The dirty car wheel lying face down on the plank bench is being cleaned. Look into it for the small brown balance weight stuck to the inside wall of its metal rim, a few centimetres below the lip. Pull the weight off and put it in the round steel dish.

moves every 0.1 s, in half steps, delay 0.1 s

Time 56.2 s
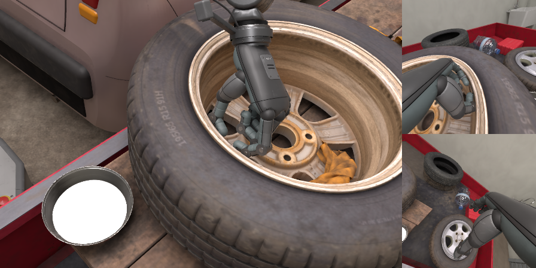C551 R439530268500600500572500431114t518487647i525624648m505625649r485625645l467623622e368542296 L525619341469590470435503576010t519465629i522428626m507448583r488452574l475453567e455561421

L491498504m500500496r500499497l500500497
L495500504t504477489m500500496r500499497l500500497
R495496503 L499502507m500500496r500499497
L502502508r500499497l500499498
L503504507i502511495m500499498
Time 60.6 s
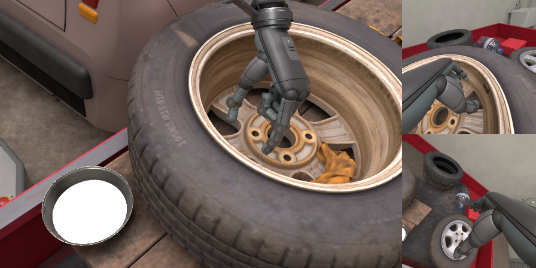C551 R439530267500600500572500431114t518487647i525624648m505625649r485625645l467623622e368542296 L534616349470590469434503575066t518500649i516382650m508449587r488451575l474452567e460555423

Lt501512498i502494498r500500502l500500502
Lt501504499r500501502l500500502
Lt500502499
Ll501501501
Lt500496501i500501500r500500501l501501501
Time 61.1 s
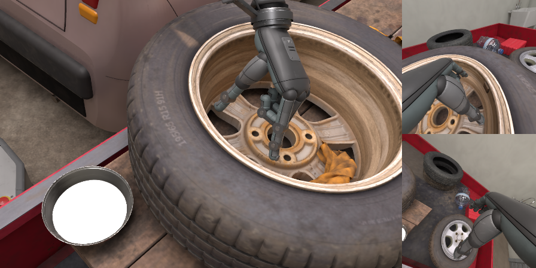C551 R439530267500600500572500431114t518487647i525624648m505625649r485625645l467623622e368542296 L534616349470590469434503575079t518512647i518381649m508448588r488452578l474452570e460555423

Lt500492501i500505500
Lt500490501i500507499
Lt499489500i499504498
Lt499490500
Lt500490500i500504499
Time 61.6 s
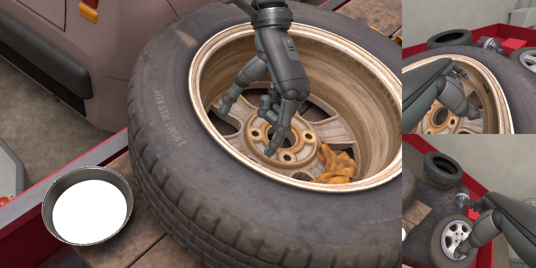C551 R439530267500600500572500431114t518487647i525624648m505625649r485625645l467623622e368542296 L534616349470590469434503575061t518499648i518392650m508448588r488452579l475453571e460555423

Lt500490500i500507500
Lt500489500i500510500
Lt500490500i500510500
Lt500490500i500510500
Lt500491500i500510500
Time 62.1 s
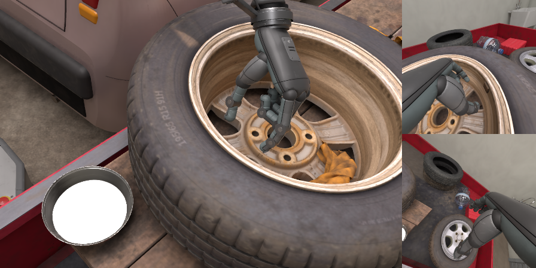C551 R439530267500600500572500431114t518487647i525624648m505625649r485625645l467623622e368542296 L534616349470590469434503575037t518482648i518406649m508448588r488452579l475453571e460555423

Lt500491500i500511500
Lt500498500i500504500
Lt501487497i501514497m500500497r500500498l500500498
Lt500499500i500502500m499500500r500501500l500501500
Lt500499501i500501501m500500501
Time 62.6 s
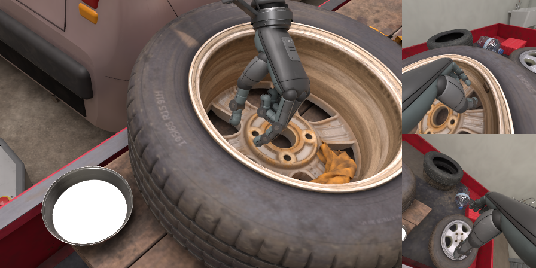C551 R439530267500600500572500431114t518487647i525624648m505625649r485625645l467623622e368542296 L534616349470590469434503575016t518469647i519421648m508449587r489452578l475453570e460555423

Lt501493499i501507499m500499500r500500499l501500500
Lt500501500i499500500m500500501r500499500l500500501
Lt500502500m500500501
Li499495501
hold
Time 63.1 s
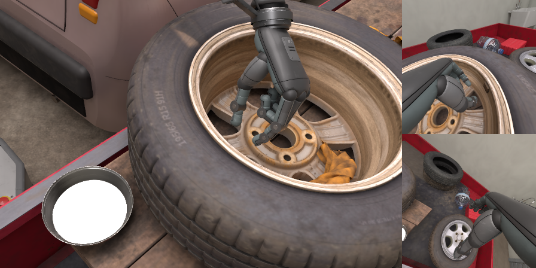C551 R439530267500600500572500431114t518487647i525624648m505625649r485625645l467623622e368542296 L534616349470590469434503575020t518471648i518418649m508448589r489452578l474454571e460555423

hold
L481496487
L467498476
L457500469
L459500473
L471498480
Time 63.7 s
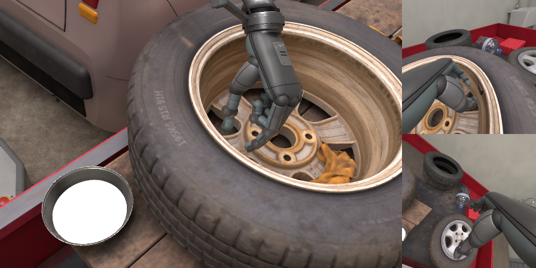C551 R439530267500600500572500431114t518487647i525624648m505625649r485625645l467623622e368542296 L529616345470590470434504575020t518471648i518418649m508448589r489452578l474454571e456560424

hold
hold
hold
L488496492
L479496488
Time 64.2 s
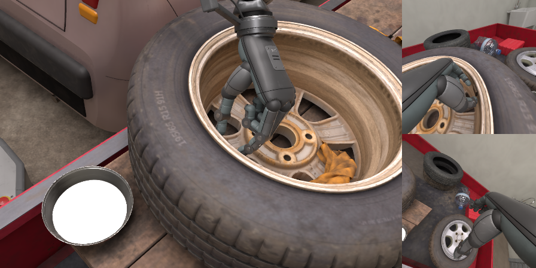C551 R439530267500600500572500431114t518487647i525624648m505625649r485625645l467623622e368542296 L527616343470590470434503575020t518471648i518418649m508448589r489452578l474454571e455561424

L479498488
hold
hold
Lt504502501
Lt505502501
R495498498 L489498496t506502501i500499500
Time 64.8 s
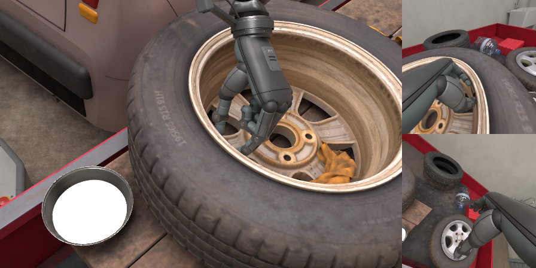C551 R439530267500600500572500431114t518487647i525624648m505625649r485625645l467623622e368542296 L526616342470591470434504575019t515470648i518418649m508448589r489452578l474454571e454562424

Lt507502501
R496498500
L489498494t504498500i500503500
L488498492t503496500i500504500
L487498491i500505500
Lt504496500i501505500
Lt503497501i501506500
L486500493t503497501i501507500
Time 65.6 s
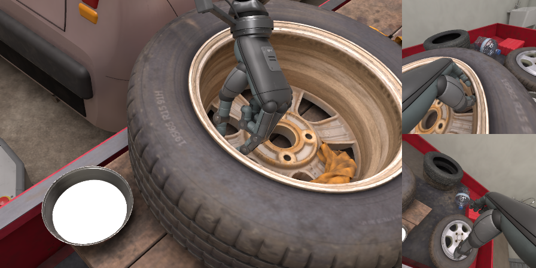C551 R439530267500600500572500431114t518487647i525624648m505625649r485625645l467623622e368542296 L526616342470591470434504575013t515466648i517420650m508448588r489452578l474454571e454562425

Lt503496500i501507499
Lt503501500i501508500
Lt504487497i502515496m500500498r500500499l500499498
Lt505474492i505526490m500500496r500500496l501500497
Lt506465486i507535484l501499497
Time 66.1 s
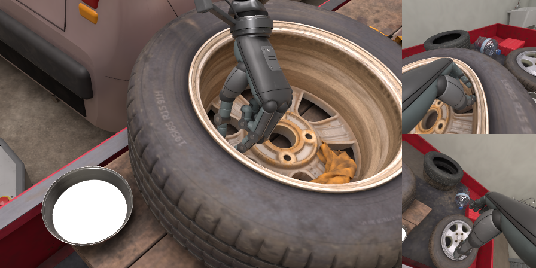C551 R439530267500600500572500431114t518487647i525624648m505625649r485625645l467623622e368542296 L526616342471591470434504575008t515463648i518426650m508448587r489452578l474453570e454562425

Lm500500496r500500496l501499497
Lt508472488i506533485m500500496r500500497l501499497
L489498496m500500496r499500497l500499497
L493496499m500500496r499500497l500500497
L492496502m500500496r500499497l500500497
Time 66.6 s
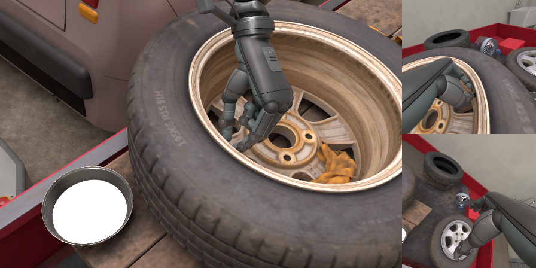C551 R440530267500600500572500431114t518487647i525624648m505625649r485625645l467623622e368542296 L526616342470591470434503575000t516455646i519432648m508448581r488452572l475452565e454562425

Li505527487m500500496r500499497l500499497
hold
L489496496m500499497r500499498l500499498
R496498500
hold
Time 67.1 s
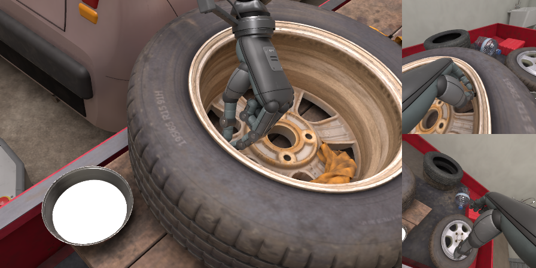C551 R439530267500600500572500431114t518487647i525624648m505625649r485625645l467623622e368542296 L526616343470590470434504575000t516455646i519433648m508448576r488451568l474451562e455562425

L492496497r499498499
L496494500
hold
hold
hold
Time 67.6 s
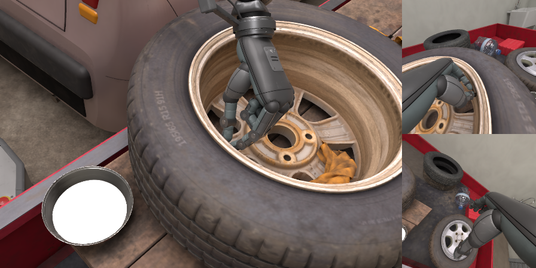C551 R439530266500600500572500431114t518487647i525624648m505625649r485625645l467623622e368542296 L527616343470590469434504575000t516455646i519433648m508447575r488449567l474451561e455561424

hold
L497494503
L500494504
hold
hold
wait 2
